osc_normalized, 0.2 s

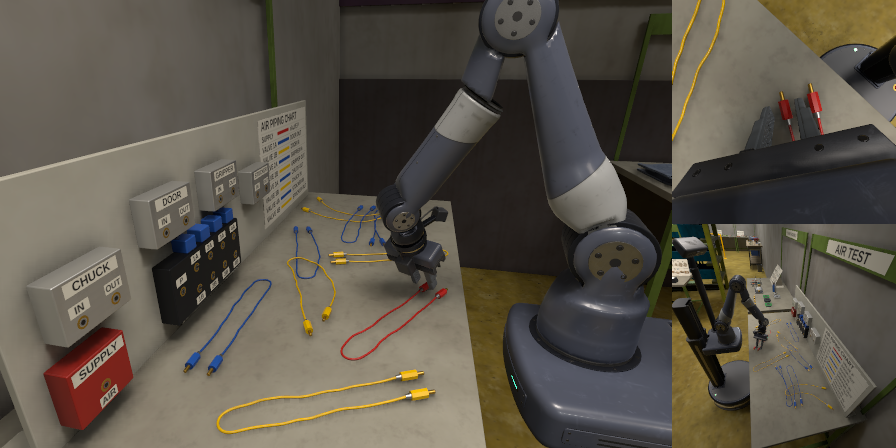R 327 -149 26, -27 -42 -87, -87 50 2, 30. Base. Camera 343 639 458, 21 -91 -37, -97 -22 0

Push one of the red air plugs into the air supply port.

[0.000, -0.003, -0.050, 0.006, -0.009, -0.006, 0.45, 0.000, 0.000, 0.000]
